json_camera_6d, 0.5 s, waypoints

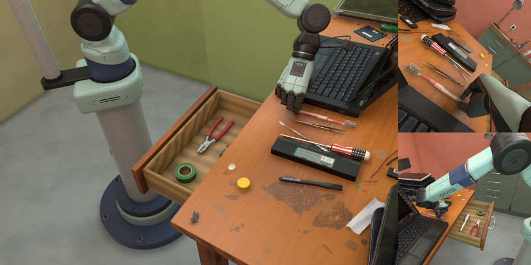R 272 -66 994, 10 71 70, -49 65 -59, 0, tips 15 36 125, 16 57 126, 6 44 75, -10 41 66, -22 39 60. Camera 1447, -10 -71 -70
{"arm": {"position": [0.272, -0.066, 0.994], "rotation": [0.868, 0.281, -0.410, -0.486, 0.648, -0.586], "gripper": 0.000, "thumb": [0.015, 0.036, 0.125], "index": [0.016, 0.057, 0.126], "middle": [0.006, 0.044, 0.075], "ring": [-0.010, 0.041, 0.066], "little": [-0.022, 0.039, 0.060]}}

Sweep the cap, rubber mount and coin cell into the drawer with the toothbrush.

{"arm": {"position": [0.238, -0.072, 1.000], "rotation": [0.902, 0.230, -0.367, -0.421, 0.662, -0.620], "gripper": 0.000, "thumb": [0.016, 0.044, 0.122], "index": [0.017, 0.050, 0.123], "middle": [0.006, 0.044, 0.072], "ring": [-0.010, 0.041, 0.063], "little": [-0.021, 0.039, 0.058]}}
